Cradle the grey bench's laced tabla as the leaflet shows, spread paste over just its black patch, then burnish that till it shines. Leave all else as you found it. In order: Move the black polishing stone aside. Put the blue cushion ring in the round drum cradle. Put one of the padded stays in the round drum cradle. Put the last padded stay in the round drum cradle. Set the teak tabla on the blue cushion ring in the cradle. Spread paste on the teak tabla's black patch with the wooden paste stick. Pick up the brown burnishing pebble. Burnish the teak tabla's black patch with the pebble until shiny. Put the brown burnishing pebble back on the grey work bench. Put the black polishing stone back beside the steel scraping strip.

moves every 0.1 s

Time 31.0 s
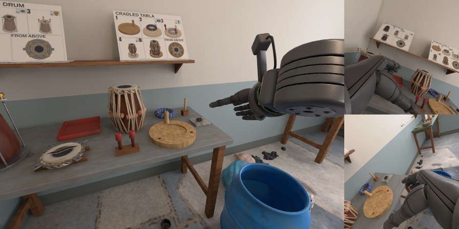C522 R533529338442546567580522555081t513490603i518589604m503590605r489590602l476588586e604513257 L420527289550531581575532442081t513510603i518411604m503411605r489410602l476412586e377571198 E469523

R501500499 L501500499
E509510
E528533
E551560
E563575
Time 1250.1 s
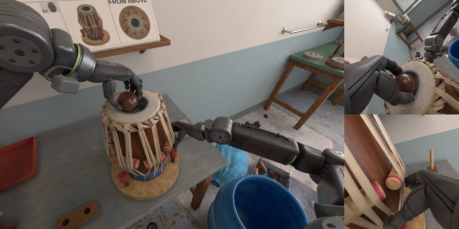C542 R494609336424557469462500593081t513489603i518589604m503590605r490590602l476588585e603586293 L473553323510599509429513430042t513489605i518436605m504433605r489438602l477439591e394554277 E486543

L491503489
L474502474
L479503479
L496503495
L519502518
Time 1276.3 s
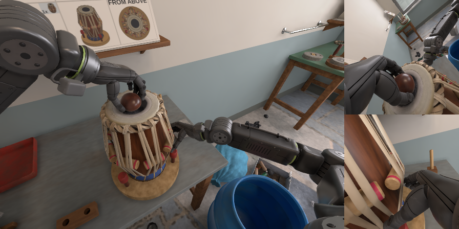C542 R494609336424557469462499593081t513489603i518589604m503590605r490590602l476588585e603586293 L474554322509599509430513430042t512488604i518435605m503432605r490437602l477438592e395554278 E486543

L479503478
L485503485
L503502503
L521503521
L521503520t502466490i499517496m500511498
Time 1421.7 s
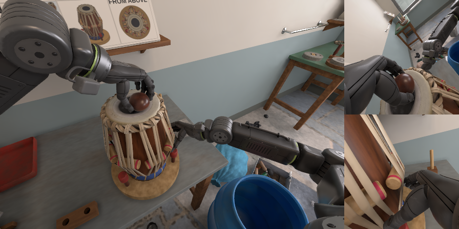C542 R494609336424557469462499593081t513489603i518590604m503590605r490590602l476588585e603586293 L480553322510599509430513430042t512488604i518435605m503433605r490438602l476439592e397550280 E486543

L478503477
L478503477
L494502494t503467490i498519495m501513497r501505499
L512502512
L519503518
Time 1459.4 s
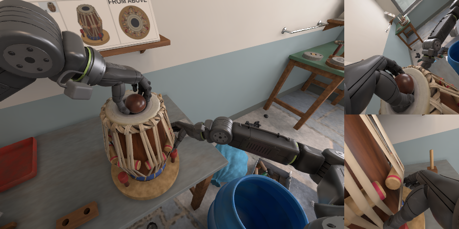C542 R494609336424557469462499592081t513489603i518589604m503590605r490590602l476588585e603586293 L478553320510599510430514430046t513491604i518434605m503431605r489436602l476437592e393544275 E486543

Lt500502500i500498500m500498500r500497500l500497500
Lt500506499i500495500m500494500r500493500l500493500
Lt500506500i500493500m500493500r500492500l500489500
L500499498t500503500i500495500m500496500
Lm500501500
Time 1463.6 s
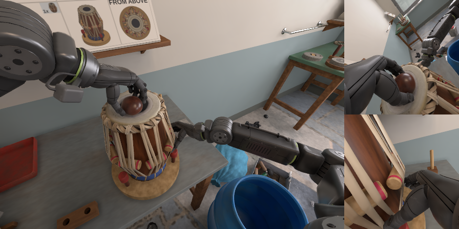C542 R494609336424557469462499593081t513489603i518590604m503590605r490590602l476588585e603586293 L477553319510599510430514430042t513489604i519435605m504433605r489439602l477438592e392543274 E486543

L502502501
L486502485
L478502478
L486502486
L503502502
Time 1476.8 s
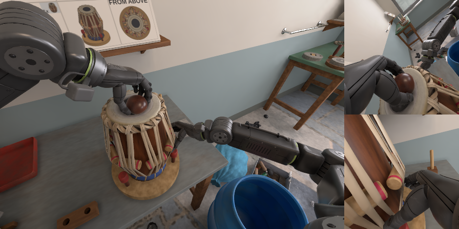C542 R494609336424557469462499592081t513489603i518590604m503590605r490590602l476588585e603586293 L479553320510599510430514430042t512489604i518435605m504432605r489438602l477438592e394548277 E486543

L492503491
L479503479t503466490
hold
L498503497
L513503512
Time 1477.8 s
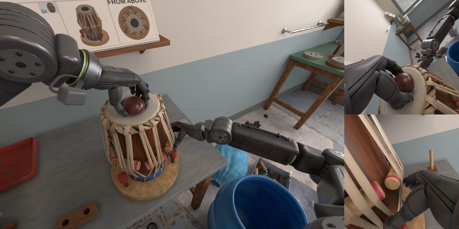C542 R494609336424557469462499592081t513489603i518589604m503590605r490590602l476588585e602586292 L477553318510599510430515430042t512488604i518434605m504432605r489438602l477438592e392548276 E486543

L494503493
L508503508
L514503514
L511503510
L499503497
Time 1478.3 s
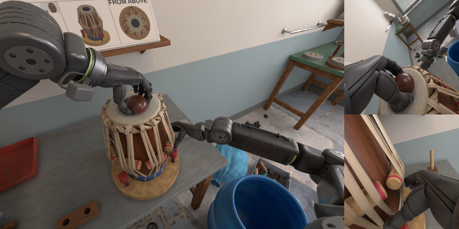C542 R494609336424557469462499592081t513489603i518589604m503590605r490590602l476588585e603586293 L479553319510599510430514430042t513488604i518434605m504432605r489438602l477438592e394548278 E486543

L485503484
L484503483
L493503493
L508503507
L520503519
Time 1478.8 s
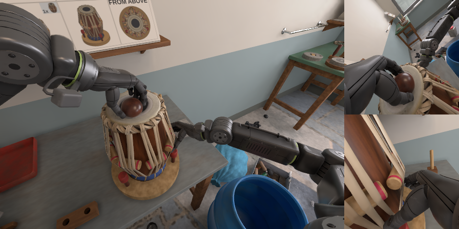C542 R494609336424557469462499592081t513489603i518590604m503590605r490590602l476588585e603586293 L476553316510599510430515430042t513488604i518434605m504432605r489438602l477438592e392549275 E486543

hold
L501503500
L486502485
L479503478
L487503486
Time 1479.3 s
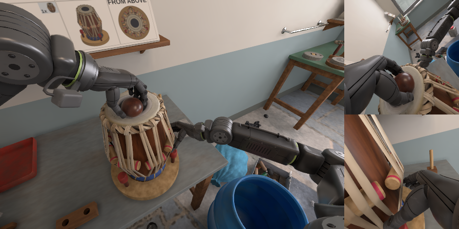C542 R494609336424557469462499592081t513489603i518589604m503590605r490590602l476588585e603586293 L475553316510599510430515430042t513488604i518434605m504432605r489438602l477438592e392549275 E486543

L503503503
L514503514
L516503515
L506503504
L491503489
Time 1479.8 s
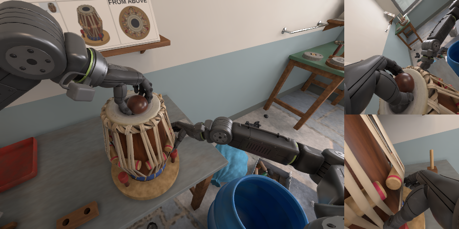C542 R494609336424557469462499592081t513489603i518589604m503590605r490590602l476588585e603586293 L478553319510599510430514430042t513488604i518434605m504432605r489438602l477438592e395548278 E486543

L484503484
L489503488t501467491
L501503500
L514503514
L515502515
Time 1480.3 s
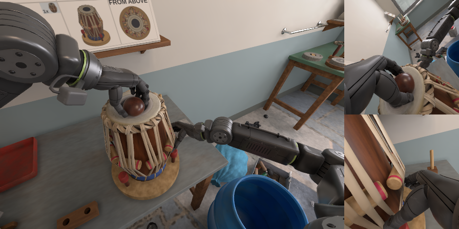C542 R494609336424557469462499593081t513489603i518590604m503590605r490590602l476588585e603586293 L478554318510599510430514430042t512489604i518435605m504433605r489438602l477438592e393549277 E486543

L506503506
L492503490
L479503478
L482503482
L498503498
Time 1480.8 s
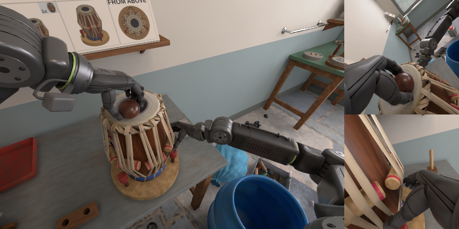C542 R494609336424557469462499592081t513489603i518589604m503590605r490590602l476588585e603586293 L474553315511599510430515430042t512488605i518434605m504432605r489438602l477438592e391549274 E486543

L513503513
L521503520
L513503512
L497503495
L485503484
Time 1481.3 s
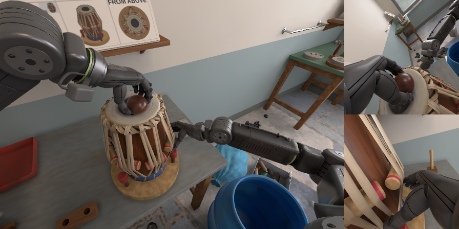C542 R494609336424557469462499592081t513489603i518589604m503590605r490590602l476588585e602586292 L478553318510599510430514430042t512488605i518434605m504432605r489438602l477438592e394549278 E486543

L484503483
L494503493
L508503508
L514503514
L511503510
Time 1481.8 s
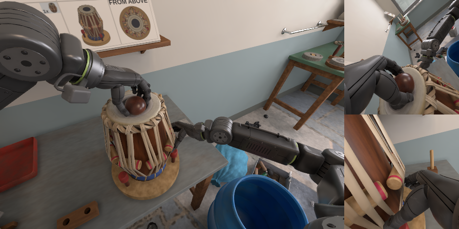C542 R494609336424557469462499592081t513489603i518590604m503590605r490590602l476588585e603586293 L478554319510599510430514430042t512488605i518435605m504432605r489438602l477438592e394549278 E486543

L504503503
hold
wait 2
L500501499
L500500499t501474494i500514498m500509499r501502500e498496498
Lt500491499i500505500m500503500r500501500e497494497
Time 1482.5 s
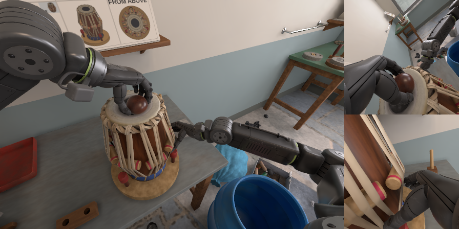C542 R494609336424557469462499592081t513489603i518589604m503590605r490590602l476588585e603586293 L479553319510599510430514430043t512488605i518434605m504432605r489438602l477438592e395549278 E486543

Lt500501500i500499500m500499500r500499500l500499500
Lt500501500i499499500m500499500r500499500l500498500
Lt500501500i499498500m500498500r500498500l500497500
Lt500502500i500498500m500498500r500497500l500497500
Lt500506500i500494500m500495500r500492500l500493500
Lt501507500i500493500m500494500r500491500l500490500
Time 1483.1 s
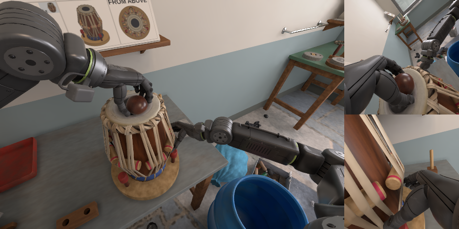C542 R494609336424557469462499592081t513489603i518589604m503590605r490590602l476588585e603586292 L479554319510599510430514430050t512493605i518431606m504429606r489434602l477434592e394547277 E486543

Lt501503500i500496500m500497500
Lm500501500l500495499
Lt500498500m500502500
hold
hold
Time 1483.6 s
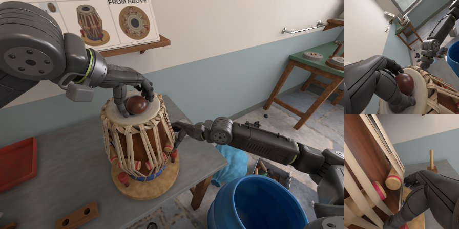C542 R494609336424557469462499592081t513489603i518589604m503590605r490590602l476588585e603586292 L479554319510599509430514430056t513495605i518426606m504427606r489427602l477427592e394547277 E486543

hold
L500498499
L499497500e500495499
Le499494498
hold
hold
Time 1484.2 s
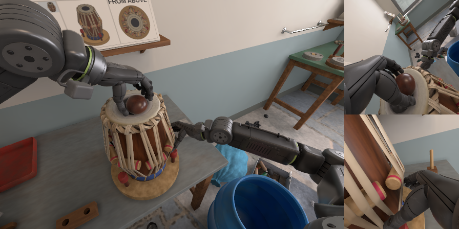C542 R494609336424557469462499592081t513489603i518589604m503590605r490590602l476588585e603586292 L479553319510599509430514430056t513495605i518426606m504427606r489427602l477428592e394546277 E486543

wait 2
Lt500496500i500504500m500505500r500505500l500502499
hold
Li500504500m500505500r500505500
Lt500496500i500504500m500506500r500505500l499503500
Li500504500r500505500l499505500
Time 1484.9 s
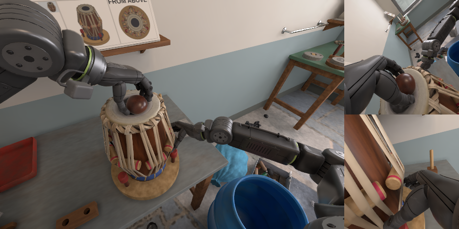C542 R494609336424557469462499592081t513489603i518589604m503590605r490590602l476588585e603586292 L479553319510599509430514430048t513492605i518431606m504431606r489432602l477430592e394545276 E486543

Lt500501500i500505500m500500499r500505500l500505500
Li500505500r500505500l500504500
Lt500499500i500501500m500502500l500503500
Lt501485498i500506499m500505499
Lt502472495i500512498m500509499
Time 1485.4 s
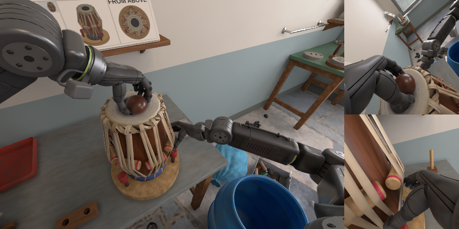C542 R494609336424557469462499592081t513489603i518589604m503590605r490590602l476588585e603586292 L479553319510599509430514430046t513492605i518434606m504433605r489439602l477437592e394545276 E486543

Lt503465491i499517496m500510497
Lm500511497r501505499
L500499499t502467491i499519496m500514497l500503500
hold
Lt500471493i500517497m501512498
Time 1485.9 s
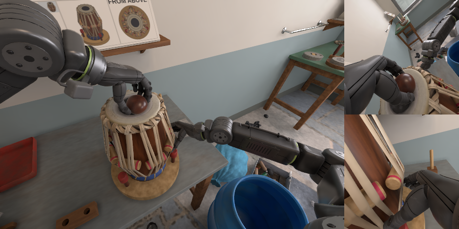C542 R494609336424557469462499592081t513489603i518589604m503590605r490590602l476588585e603586292 L479553319510599509430514430042t514489605i518435605m503434605r489440602l476439592e394545276 E486543

hold
hold
L500500498501500501500i499516496
L500501498
L500502498
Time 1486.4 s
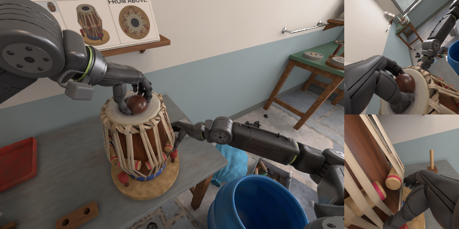C542 R494609336424557469462499592081t513489603i518589604m503590605r490590602l476588585e603586292 L479553319509599510430514430042t514490605i518435605m504434606r489440602l476440592e394545277 E486543

hold
L494502494t500467491i499517496m500512497
L485502484t501466490i499518496m500513497
L484503483
L494502492
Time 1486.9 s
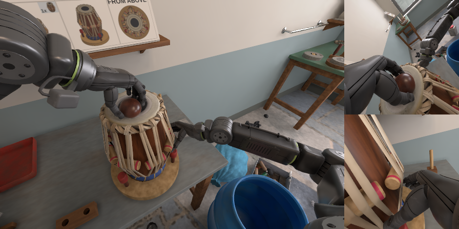C542 R494609336424557469462499592081t513489603i518589604m503590605r490590602l476588585e603586293 L475553315509599511430514430042t513489605i518435605m503433606r489439602l477440592e391546273 E486543

L508502507
L520502519
hold
L501503500
L486503485
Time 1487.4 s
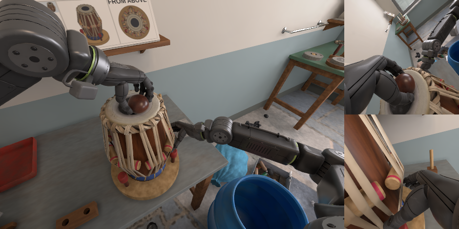C542 R494609336424557469462499592081t513489603i518589604m503590605r490590602l476588585e603586292 L479553320509599510430514430042t513489604i518435605m503434606r489440602l477440592e394545277 E486543

L479502478
L486502486
L503502503
L514502514
L516503515
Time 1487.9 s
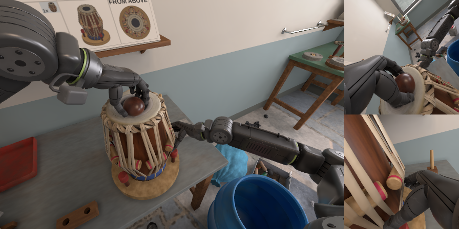C542 R494609336424557469462499592081t513489603i518589604m503590605r490590602l476588585e603586293 L478553318509599510430514430042t513489604i518435605m503434606r489440602l477440592e393546276 E486543

L506503505
L491502490
L485502484
L488502488
L500503500
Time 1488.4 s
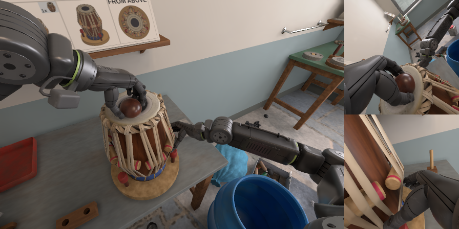C542 R494609336424557469462499592081t513489603i518589604m503590605r490590602l476588585e603586293 L476553316509599511430514430042t513489604i518435605m503434606r489439602l477440592e391546274 E486543

L514503513t500466491m501514496
L515503515
L506503506
L492503491
L479503479
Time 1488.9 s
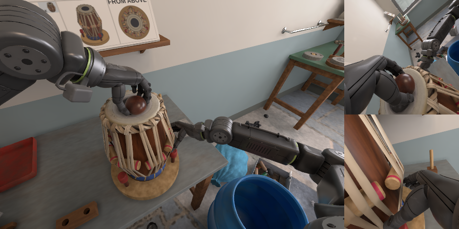C542 R494609336424557469462499592081t513489603i518589604m503590605r490590602l476588585e602586292 L477553317509599511430514430042t512490605i518436605m504434605r489439602l477440592e393546276 E486543

L482503482
L497502497
L513503512
L521503520
L515503513
